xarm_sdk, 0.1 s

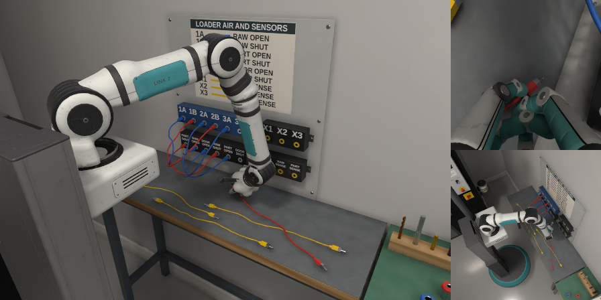R 591 -51 913, 36 63 -69, 93 -29 22, 14, tips 0 -9 146, -14 4 120, 15 22 108, -6 7 148, 20 7 92. Base. Camera -322 -642 1646, 73 51 -46, 56 -83 -4
arm.set_servo_cartesian([591.0, -50.6, 913.3, 162.4, -44.0, 85.0])
arm.set_gripper_position(77)
arm.move_thumb(0.0, -9.3, 146.0)
arm.move_index(-13.7, 3.7, 120.4)
arm.move_middle(15.5, 22.2, 108.2)
arm.move_ring(-5.6, 7.3, 147.7)
arm.move_little(20.0, 6.7, 91.7)
base.move(0.0, 0.0, 0.0)

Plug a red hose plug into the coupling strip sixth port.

arm.set_servo_cartesian([584.2, -48.2, 925.7, 168.1, -44.6, 74.4])
arm.set_gripper_position(2)
arm.move_thumb(0.0, 0.8, 139.8)
arm.move_index(-15.0, 4.8, 118.4)
arm.move_middle(15.5, 22.3, 108.1)
arm.move_ring(0.6, -7.2, 138.4)
arm.move_little(20.1, 6.8, 93.3)
base.move(0.2, 0.0, 0.0)
